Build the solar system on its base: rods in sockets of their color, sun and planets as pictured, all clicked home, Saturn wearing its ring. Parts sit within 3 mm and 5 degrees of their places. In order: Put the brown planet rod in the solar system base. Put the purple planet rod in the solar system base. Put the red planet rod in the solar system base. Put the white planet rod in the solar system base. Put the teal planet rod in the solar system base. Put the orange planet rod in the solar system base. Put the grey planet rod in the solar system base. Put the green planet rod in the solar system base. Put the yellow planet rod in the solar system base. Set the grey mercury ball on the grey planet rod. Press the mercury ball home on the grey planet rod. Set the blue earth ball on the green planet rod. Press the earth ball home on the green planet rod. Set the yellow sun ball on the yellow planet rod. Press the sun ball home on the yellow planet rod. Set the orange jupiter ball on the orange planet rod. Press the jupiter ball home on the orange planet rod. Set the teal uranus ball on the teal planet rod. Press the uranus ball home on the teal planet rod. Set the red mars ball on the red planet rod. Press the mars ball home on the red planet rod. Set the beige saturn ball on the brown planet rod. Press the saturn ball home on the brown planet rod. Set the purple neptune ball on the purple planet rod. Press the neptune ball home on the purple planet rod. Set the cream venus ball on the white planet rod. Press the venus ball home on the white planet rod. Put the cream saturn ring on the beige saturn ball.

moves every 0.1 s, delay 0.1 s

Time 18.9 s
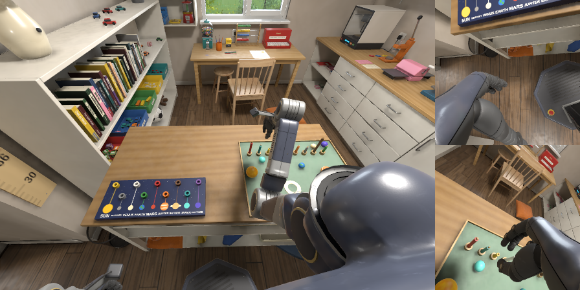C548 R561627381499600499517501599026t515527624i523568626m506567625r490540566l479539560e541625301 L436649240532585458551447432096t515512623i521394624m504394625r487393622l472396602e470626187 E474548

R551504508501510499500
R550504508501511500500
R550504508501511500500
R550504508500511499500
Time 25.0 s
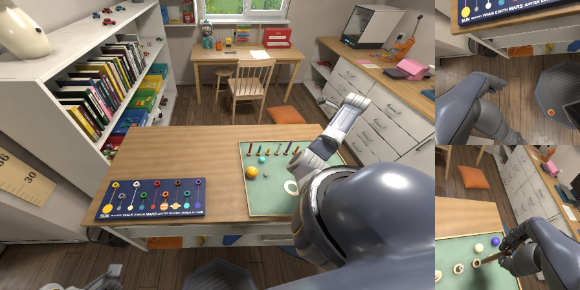C548 R634632394500600500564500577004t515536624i524556625m506554625r490541561l479540556e568604319 L436649240532585458551447432096t515512623i521394624m504394625r487393622l472396602e470626187 E474548

R462489488500492500500
R453494485500490500500
R450497485500489500500
R449500485499489501500
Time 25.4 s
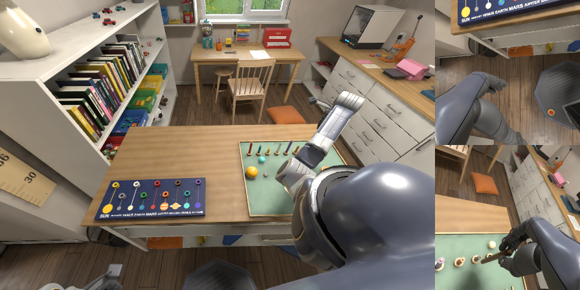C548 R615629389501600501552499585004t515536624i524556625m506554625r490541561l479540556e558614314 L435649240532585458551447432096t515512623i521394624m504394625r487393622l472396602e470626187 E474548

R449500485499489501500
R449500485500489500500
R449500485500489500500
R450500485499489501500
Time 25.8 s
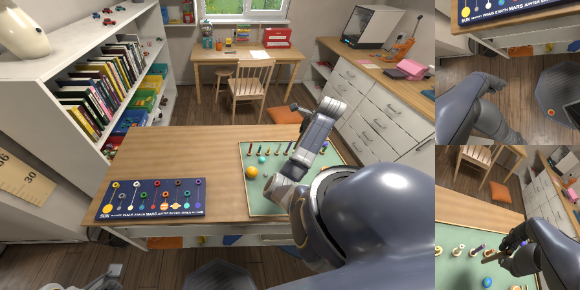C548 R593629383501600501537499593004t515536624i524556625m506554625r490541561l479540556e549622306 L436649240532585458551447432096t515512623i521394624m504394625r487393622l472396602e470626187 E474548

R450500485499489501500
R449500485500489501500
R449500485500490501500
R450500485500490501500
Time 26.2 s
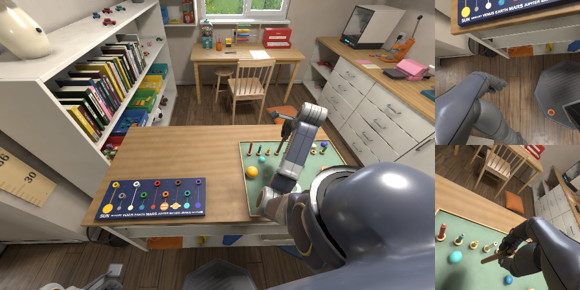C548 R570630377500600500522500598004t515536624i524556625m506554625r490541561l479540556e543628297 L436649240532585458551447432096t515512623i521394624m504394625r487393622l472396602e470626187 E474548

R450500485500489500500
R450500485499489500500
R450500486499489501500
R450500486500489501500
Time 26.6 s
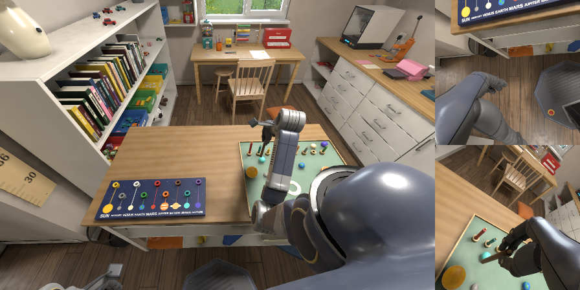C548 R548630370500600500505500600004t515536624i524556625m506554625r490541561l479540556e539631289 L436649240532585458551447432096t515512623i521394624m504394625r487393622l472396602e470626187 E474548

R451500486500489500500
R451500485500489500500m500499500l500500499
R450500485500489501500
R450500485500489501500
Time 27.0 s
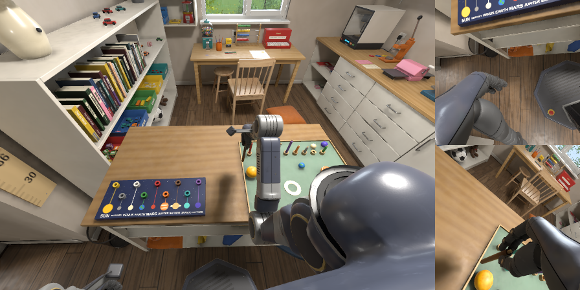C548 R525630364500600500488500599005t515536624i524556625m506554626r490541561l479540555e537632284 L436649240532585458551447432096t515512623i521394624m504394625r487393622l472396602e470626187 E474548

R451500486500490501500
R451500486500490500500
R451500486500489500500
R450500486500489501500
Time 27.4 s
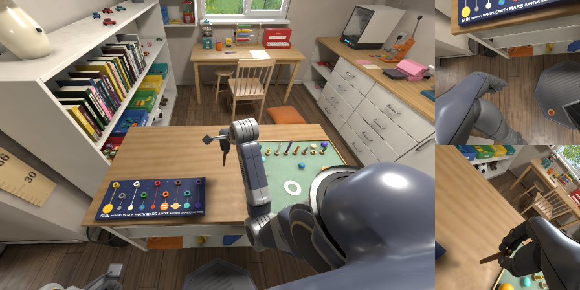C548 R503630358500600500472500596004t515536624i524556625m506555626r490541561l479540555e534632283 L436649240532585458550447432096t515512623i521394624m504394625r487393622l472396602e471626187 E474548

R450500485500489501500
R451499485500489500500
R451499486500490500500
R451500486500490501500
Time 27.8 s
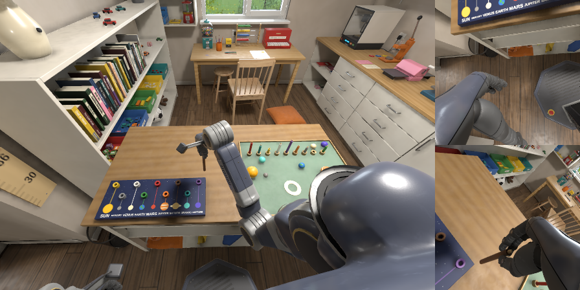C548 R481630352500600500456500590004t515536624i524556625m506555626r490541561l479540555e530631285 L436649240532585458550447432096t515512623i521394624m504394625r487393622l472396602e471626187 E474548

R451500486500489501500
R452499486500489501500
R456499487500490500500
R466500490500493500500
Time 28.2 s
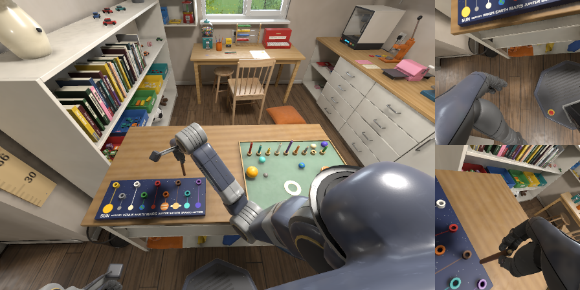C548 R459631346500600500442500582004t515536624i524556625m506555626r490541561l479540555e523628289 L436649240532585458550447432096t515512623i521394624m504394625r487393622l472396602e471626187 E474548

R479500493500495501500
R491499496
hold
hold
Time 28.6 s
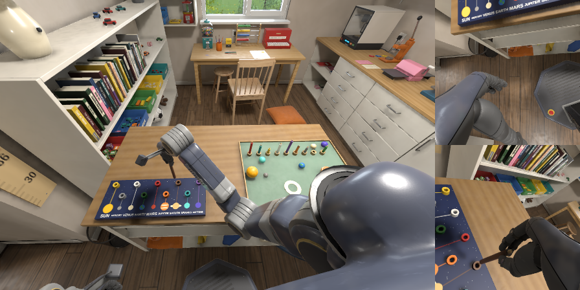C548 R453631344500600500439500579004t515536624i524556625m506555626r490541561l479540555e521627290 L436649240532585458550447432096t515512623i521394624m504394625r487393622l472396602e471626187 E474548

hold
hold
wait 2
R502500500
hold
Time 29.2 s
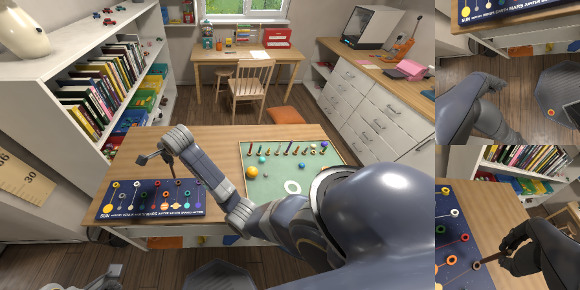C548 R453631344499600500439500579004t515536624i524556625m506555626r490541561l479540555e521627290 L436649240532585458550447432096t515512623i521394624m504394625r487393622l472396602e471626187 E474548

hold
hold
R501507499501500500500
R502515499502500499500
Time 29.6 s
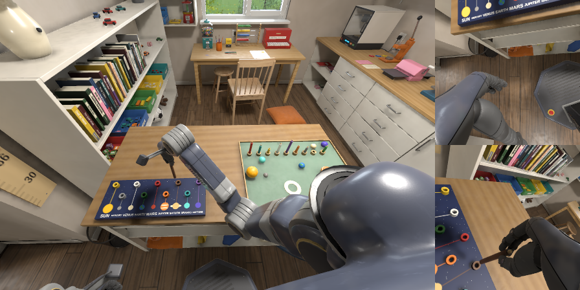C548 R454632344499600500439499579004t515536624i524556625m506555626r490541561l479540555e522628289 L436649240532585458550447432096t515512623i521394624m504394625r487393622l472396602e471626187 E474548

R503522499503500499500
R502525499503500499500
R502522499
R501517499
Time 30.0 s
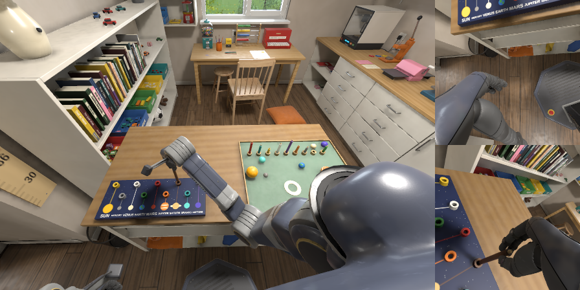C548 R454642344501600504439498579004t515536624i524556625m506555626r490541561l479540555e526631284 L436649240532585458550447432096t515512623i521394624m504394625r487393622l472396602e471626187 E474548

R500514500
R500511499
R501506499
hold
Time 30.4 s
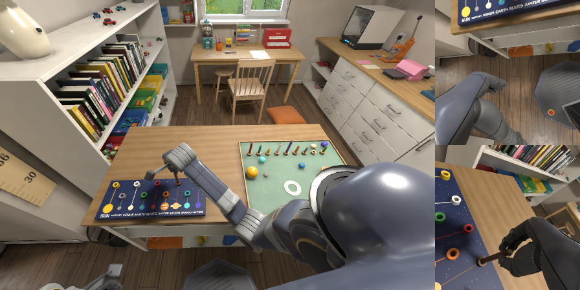C548 R454647344501600504439497579004t515536624i524556625m506554626r490541561l479540555e528631283 L436649240532585458550447432096t515512623i521394624m504394625r487393622l472396602e471626187 E474548

hold
Rt500504499m500498499
Rt500501500i500499500m500499500
Rt500499500i500501500m500501500
Rt500498500i500502500m500503500
Rt500497500i500504500m500504500
Rt500496500i500505500m500505500
Rt500493500i500509500m500511500r500500502l500500502
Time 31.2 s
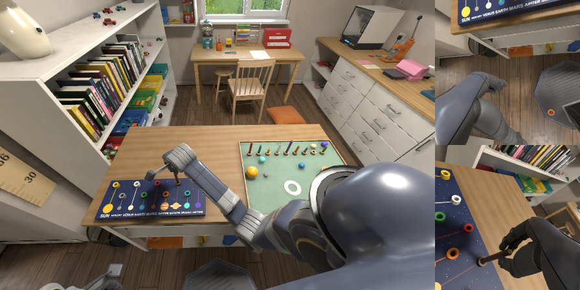C548 R454647344501600504439498579010t515533625i524559625m506558626r490541561l479540555e528631283 L436649240532585458550447432096t515512623i521394624m504394625r487393622l472396602e471626187 E474548

Rm500509500l500499503
Rl500499504
Rr500500502
R501498499
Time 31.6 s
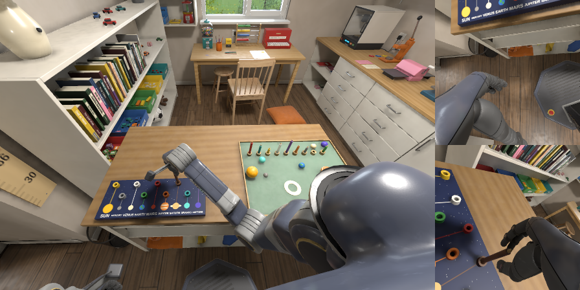C548 R454647344501600504439498579025t515527624i524567625m506567626r490541563l479539558e528631283 L436649240532585458550447432096t515512623i521394624m504394625r487393622l472396602e471626187 E474548

R501491499r500500502
R502483500
R510472503500502500500
R520465506500505500500r500499501
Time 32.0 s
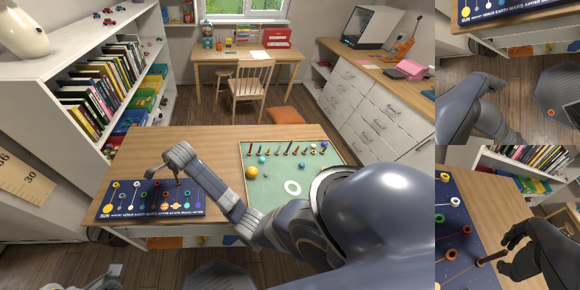C548 R455642345501600504439498579026t515527624i524567625m506567626r490541565l479539559e526630285 L436649240532585458550447432096t515512623i521394624m504394625r487393622l472396602e471626187 E474548

R532472510500507500500
R543485514499509500500t500499500i500501500m500501499
R547495515499511500500
R548500515500511500500
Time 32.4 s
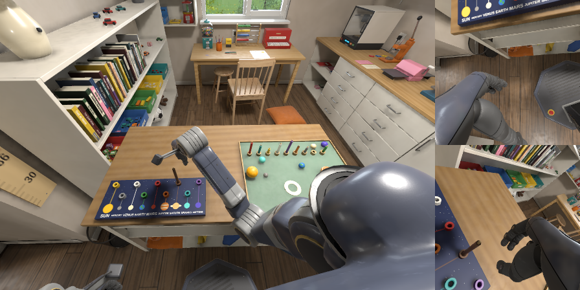C548 R471632350501600503449498586026t515526624i524567625m506568625r490540566l479539559e529631285 L436649240532585458550447432096t515512623i521394624m504394625r487393622l472396602e471626187 E474548

R548502515500511500500
R548503516500511500500
R548502516500511500500
R548502515500511500500
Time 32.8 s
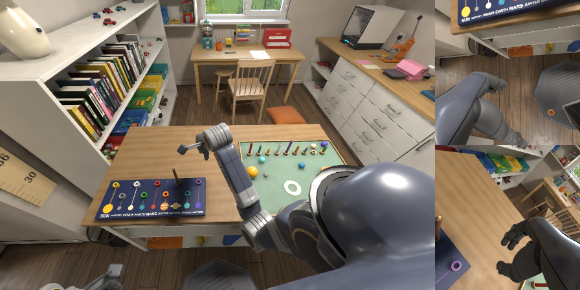C548 R492633358501600503465498594027t515526625i524568625m506568625r490540566l479539559e533632282 L436649240532585458550447432096t515512623i521394624m504394625r487393622l472396602e471626187 E474548

R548502515500511500500
R548502516500511500500
R548502516500511500500
R548502515500511500500
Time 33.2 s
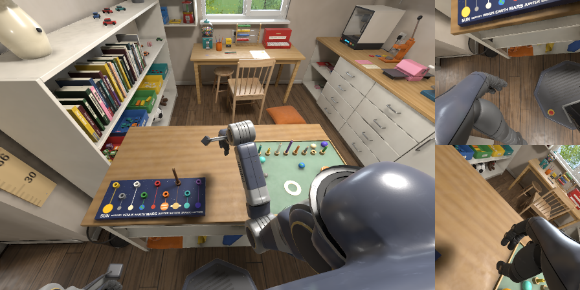C548 R513634365501600502481498598027t515526625i524568625m506568625r490540566l479539559e536633282 L436649240532585458550447432096t515512623i521394624m504394625r487393622l472396602e471626187 E474548

R548502515500511500500
R547502515500511500500
R547502515500511500500
R548502515500511500500
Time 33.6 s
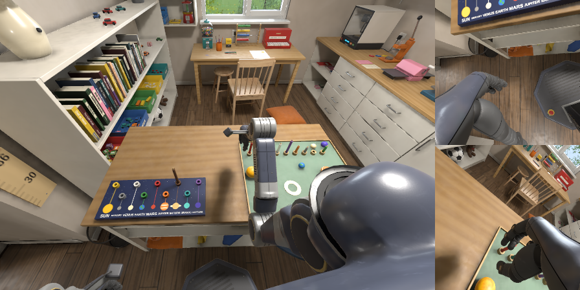C548 R535635372500600502498498600027t515526625i524568625m506568625r490540566l479539559e538632286 L436649240532585458551447432096t515512623i521394624m504394625r487393622l472396602e470626187 E474548

R548502515500511500500
R547502515500511500500
R547501516500511500500
R547501515500511499500
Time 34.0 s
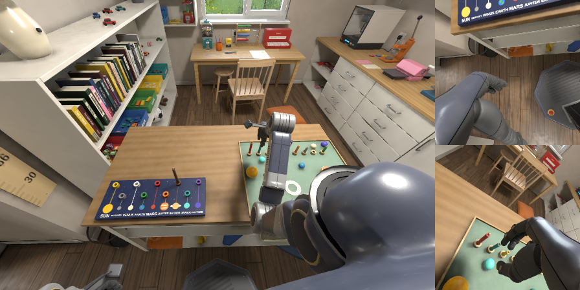C548 R556637380500600501515499599027t515526625i524568625m506568625r490540566l479539559e540629293 L436649240532585458551447432096t515512623i521394624m504394625r487393622l472396602e470626187 E474548

R548501515500511499500
R548502515500511500500
R548502515500511500500
R547502515500511500500
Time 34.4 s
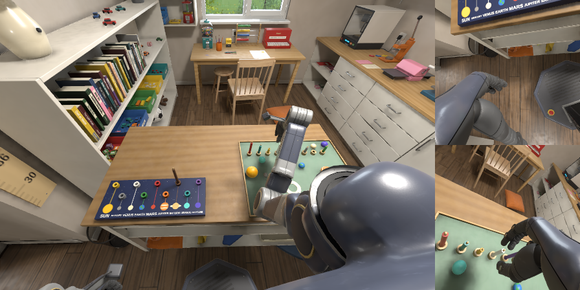C548 R578638387500600500532500595027t515526625i524568625m506568625r490540566l479539559e544624302 L436649240532585458551447432096t515512623i521394624m504394625r487393622l472396602e470626187 E474548

R544505514501511500500
R538510512501509499500
R524514507500506499500
R509514502
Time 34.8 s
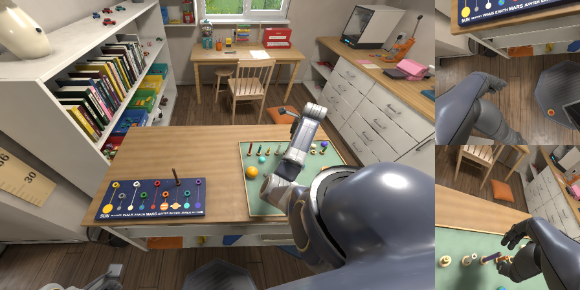C548 R596642393500600500545500589027t515526625i524568625m506568625r490540566l479539559e549620308 L436649240532585458551447432096t515512623i521394624m504394625r487393622l472396602e470626187 E474548

R501508499
R499502498
hold
hold
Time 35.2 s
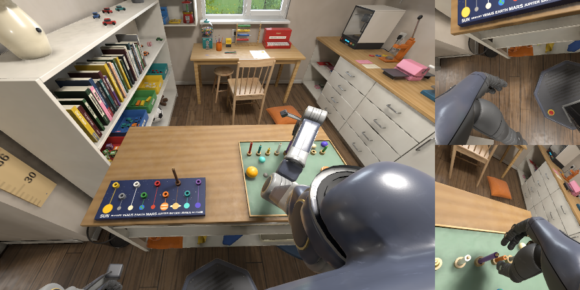C548 R597645394500600500547500589027t515526625i524568625m506568625r490540566l479539559e549621308 L436649240532585458551447432096t515512623i521394624m504394625r487393622l472396602e470626187 E474548

hold
R499499499
R498498499
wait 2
R499499498
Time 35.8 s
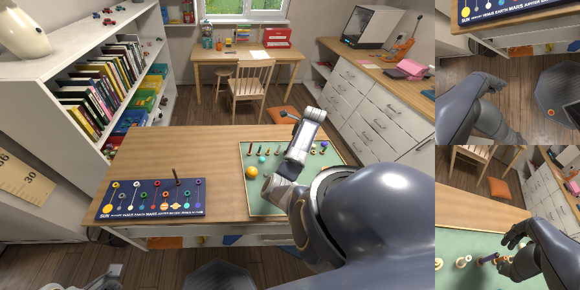C548 R597645394500600500546500589027t515526625i524568625m506568625r490540566l479539559e549621308 L436649240532585458551447432096t515512623i521394624m504394625r487393622l472396602e470626187 E474548

hold
R499500499
R500506499
R500512499501500500500
R499516499
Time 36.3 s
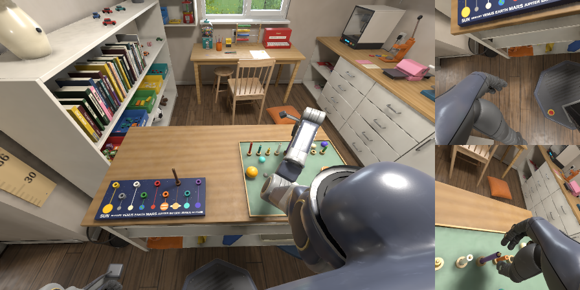C548 R597648394500600500546500589027t515526625i524568625m506568625r490540566l479539559e549621307 L436649240532585458551447432096t515512623i521394624m504394625r487393622l472396602e470626187 E474548

R499518499
R499516499
R500513499
R500507499
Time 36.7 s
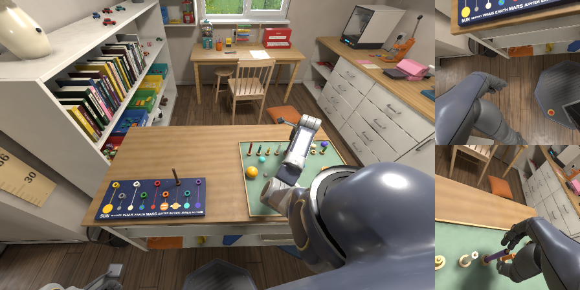C548 R596655394500600500546500589027t515526625i524568625m506568625r490540566l479539559e548623304 L436649240532585458551447432096t515512623i521394624m504394625r487393622l472396602e470626187 E474548

hold
hold
Rt500505500i500495500m500497500
Rt500506500m500496500
Ri500494500m500496500
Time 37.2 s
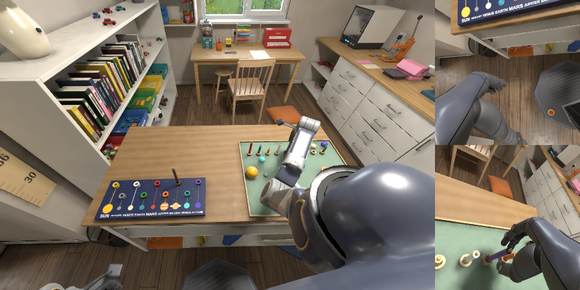C548 R596656394500600500547500589023t515528625i524566626m506567625r490540566l479539559e548623304 L436649240532585458551447432096t515512623i521394624m504394625r487393622l472396602e470626187 E474548

Rt500505500i500494500m500496500
Rt500505500i500494500m500496500
Rt500505500i500494500m500496501
Rt500505500i500494500m500496501
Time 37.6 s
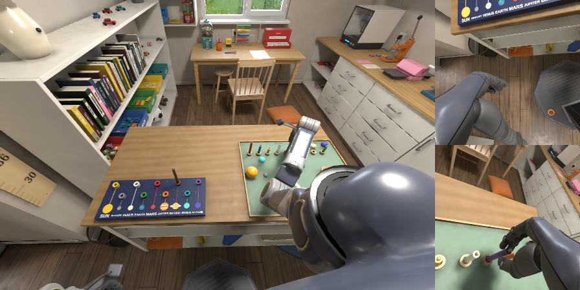C548 R596656394500600500547500589011t515534625i524558626m506562625r490540566l479539559e548623304 L436649240532585458551447432096t515512623i521394624m504394625r487393622l472396602e470626187 E474548

Rt500505500i500494500m500495500
Rt500505500i500494500m500494500
Rt501504499i499498499m500498499
R499498498t501505498m500498498r500501498l500500498
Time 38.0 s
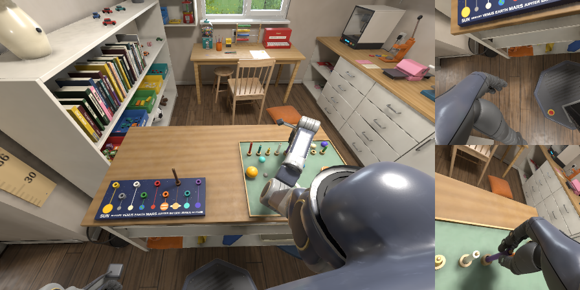C548 R596656394500600501546499589004t515537625i525553626m506558627r490540566l479539559e548623304 L436649240532585458551447432096t515512623i521394624m504394625r487393622l472396602e470626187 E474548

R499492499r500500497
R500483499l501500497
R500473499i500498499m500497499r500500497l501501498
R500468498
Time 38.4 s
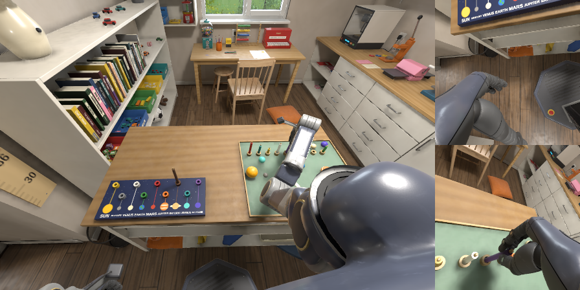C548 R596651394500600501547499589004t515538624i524554626m506559626r491540563l479539557e549622306 L436649240532585458551447432096t515512623i521394624m504394625r487393622l472396602e470626187 E474548

R499470498
R499477499
R500488499
hold
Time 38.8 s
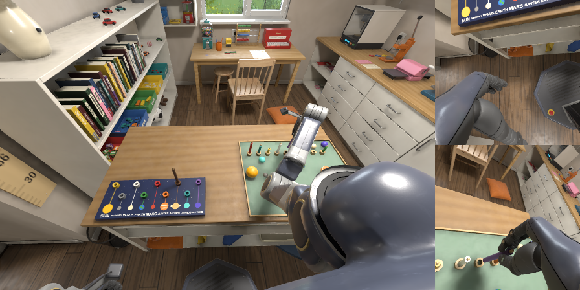C548 R596640394500600501546499589003t515538624i524554625m506559626r491540562l479540556e549620309 L436649240532585458551447432096t515512623i521394624m504394625r487393622l472396602e470626187 E474548

hold
hold
R499491498
R496482497500499500500t499504499r499501499l500500499
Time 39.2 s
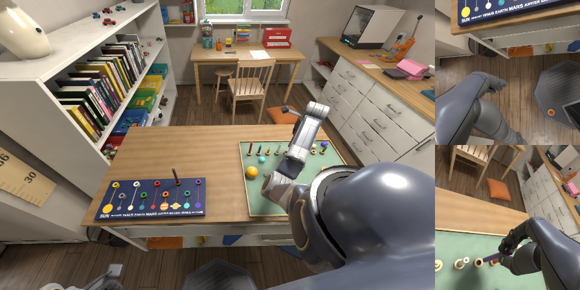C548 R596638394500600501547499589003t515538624i524554625m506559626r491540562l479540556e549619309 L436649240532585458551447432096t515512623i521394624m504394625r487393622l472396602e470626187 E474548

R484475493500496500500
R471473488500494500500
R460484483500491500500
R453496480500489500500
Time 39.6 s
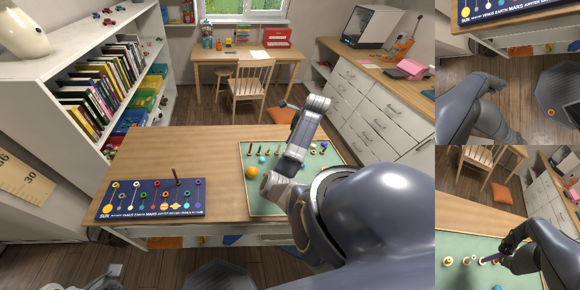C548 R585630388500600501539499592003t515538625i524553625m506559626r490541561l479540555e545621307 L434649241531585457550447431096t515512623i521394624m504394625r487393622l472396602e468626188 E474548

R451501478500489499500
R451502479500488499500
R452503479500488500500
R452503479499489500500
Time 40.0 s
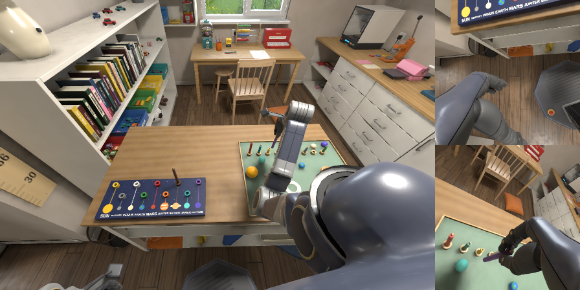C548 R563630380502600502521498598003t515538625i524553625m506559626r490541561l479540555e540628297 L436649240532585458551447432096t515512623i521394624m504394625r487393622l472396602e470626187 E474548

R452502479499489500500
R451502480500488500500
R452502480500488500500
R452502479500489500500
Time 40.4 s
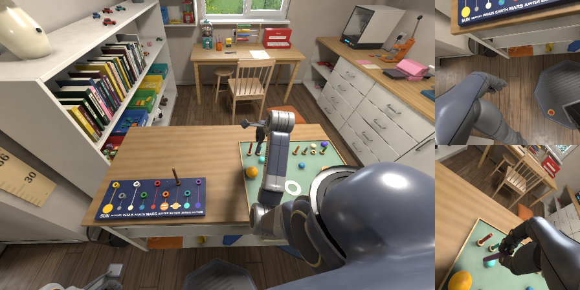C548 R542631371502600502504498600003t515538625i524553625m506559626r490541561l479540555e538631287 L436649240532585458551447432096t515512623i521394624m504394625r487393622l472396602e470626187 E474548

R452502479500489500500
R453502480499489500500
R453502480499489500500
R452502480500489500500
